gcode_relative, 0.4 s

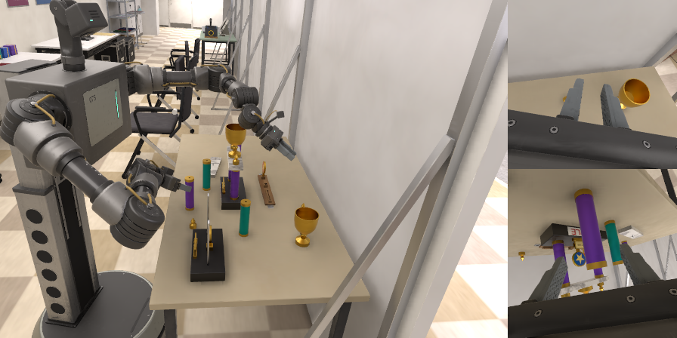R 349 77 130, 38 73 -57, -89 46 0, 75. L 749 163 267, 81 -11 -57, -14 -99 0, 26. Base. Camera 720 -1021 786, -8 89 -45, 99 12 7

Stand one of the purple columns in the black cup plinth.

T1 G91 G1 X12.8 Y25.8 Z-20.0
